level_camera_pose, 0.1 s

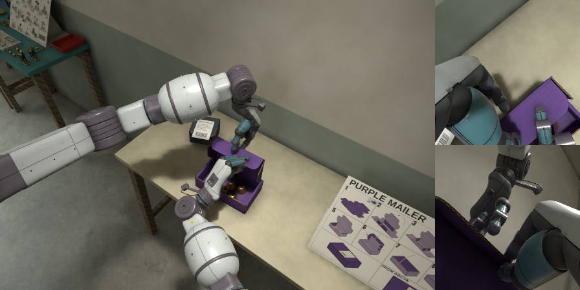R 120 823 647, 81 22 55, 15 -97 17, 0, tips 22 50 153, 24 73 157, 8 56 79. L 104 799 706, -32 84 -43, -61 -53 -59, 21, tips 21 -29 153, 22 -87 155, 8 -55 93. Base. Camera 1809, 2 75 66, 100 -3 0
R530706412581522555515403517000t500500500i500500500m500500500 L526700426468584457439447441021t500500500i500500500m500500500 B500500500

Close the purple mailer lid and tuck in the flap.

R530707412581523554516403518000t500499500i501496499m500499501 L525703426476589461440455434016t500494499i501508498m500500499
